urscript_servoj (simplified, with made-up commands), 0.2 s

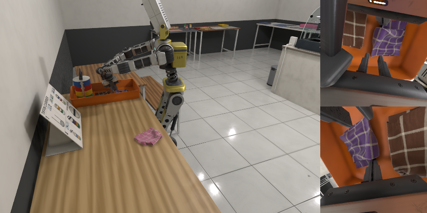R joints 75 5 -103 40 106 -94 -68, 462 -91 35, -48 -5 -87, 85 21 -48, 2. L joints 80 14 -101 70 103 -73 -22, 452 13 68, -24 -18 -95, -93 -24 28, 26. Torso joints 451. Base. Camera 237 1594 760, -9 -87 -48, -99 10 0
right: servoj([1.3013, 0.0801, -1.8043, 0.6951, 1.8465, -1.6445, -1.1946])
right: rq_move(250)
left: servoj([1.3915, 0.2403, -1.7637, 1.2226, 1.8022, -1.2788, -0.3828])
left: rq_move(195)
set_torso([0.451])
set_base([0.000, 0.000, 0.0000])

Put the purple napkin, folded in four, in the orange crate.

right: servoj([1.3021, 0.0810, -1.8042, 0.6974, 1.8468, -1.6448, -1.1932])
right: rq_move(246)
left: servoj([1.4240, 0.2602, -1.7805, 1.2711, 1.7918, -1.2748, -0.3365])
left: rq_move(188)
set_base([0.000, 0.000, -0.0001])
